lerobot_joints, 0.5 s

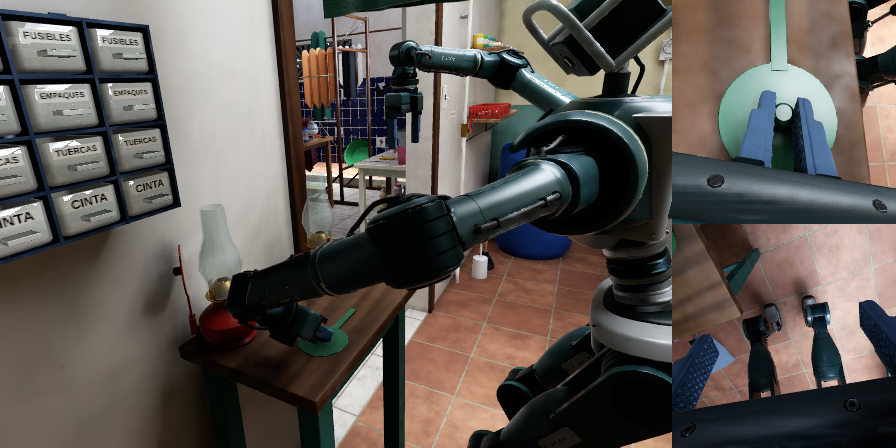R joints 123 18 -101 77 -60 97 -122, 477 -65 317, 0 0 -100, 0 -100 0, 110. L joints 82 76 -110 78 143 -73 -112, 400 392 21, -4 -72 -69, -100 6 0, 15. Torso joints 365. Base. Camera -46 884 459, 60 -74 -32, -79 -61 -5
{"right_j1.pos": 122.8, "right_j2.pos": 18.2, "right_j3.pos": -101.0, "right_j4.pos": 77.2, "right_j5.pos": -59.7, "right_j6.pos": 96.8, "right_j7.pos": -122.1, "right_grip.pos": 100, "left_j1.pos": 82.1, "left_j2.pos": 76.1, "left_j3.pos": -109.6, "left_j4.pos": 77.6, "left_j5.pos": 143.0, "left_j6.pos": -73.3, "left_j7.pos": -111.7, "left_grip.pos": 13, "t1.pos": 364.5, "forward.pos": 0.0, "left.pos": 0.0, "turn_left.pos": 0.0}

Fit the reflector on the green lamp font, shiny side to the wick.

{"right_j1.pos": 122.8, "right_j2.pos": 18.2, "right_j3.pos": -101.0, "right_j4.pos": 77.2, "right_j5.pos": -59.8, "right_j6.pos": 96.8, "right_j7.pos": -122.2, "right_grip.pos": 100, "left_j1.pos": 87.1, "left_j2.pos": 79.3, "left_j3.pos": -106.3, "left_j4.pos": 81.6, "left_j5.pos": 140.2, "left_j6.pos": -77.3, "left_j7.pos": -100.2, "left_grip.pos": 0, "t1.pos": 364.5, "forward.pos": 0.0, "left.pos": -0.1, "turn_left.pos": 0.0}
